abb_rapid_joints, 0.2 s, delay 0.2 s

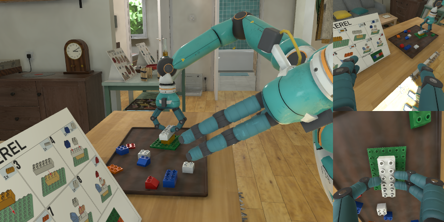R joints 56 117 -60 97 -66 61 29, 378 -575 52, 1 2 -100, -84 54 0, 25, tips 0 -23 130, 12 19 130, -12 19 130. L joints 68 58 -2 139 -95 83 -70, 427 86 280, 42 -70 -58, -86 -51 -2, 126, tips 0 75 145, 12 -74 147, -12 -74 147. Torso joints 396. Base. Camera 590 458 423, -19 -94 -27, -98 20 -3
T_ROB_R: MoveAbsJ [56.0,116.6,-60.1,97.4,-66.0,60.7,29.4], vmax, fine, tool0;
T_ROB_R: g_MoveTo 25.0;
T_ROB_R: Set_thumb [0.0,-23.1,130.0];
T_ROB_R: Set_index [11.5,19.0,130.2];
T_ROB_R: Set_middle [-11.5,19.0,130.3];
T_ROB_L: MoveAbsJ [67.7,58.2,-1.8,138.9,-95.5,82.7,-70.4], vmax, fine, tool0;
T_ROB_L: g_MoveTo 126.1;
T_ROB_L: Set_thumb [0.0,75.1,145.4];
T_ROB_L: Set_index [11.5,-74.1,146.5];
T_ROB_L: Set_middle [-11.5,-74.1,146.5];
Set_torso [395.8];
Set_base [0.0,0.0,0.0];

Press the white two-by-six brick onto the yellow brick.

T_ROB_R: MoveAbsJ [55.7,117.5,-61.6,97.3,-62.9,57.9,26.0], vmax, fine, tool0;
T_ROB_R: g_MoveTo 10.0;
T_ROB_R: Set_thumb [0.0,-10.6,122.9];
T_ROB_R: Set_index [11.5,8.2,124.8];
T_ROB_R: Set_middle [-11.5,9.2,125.9];
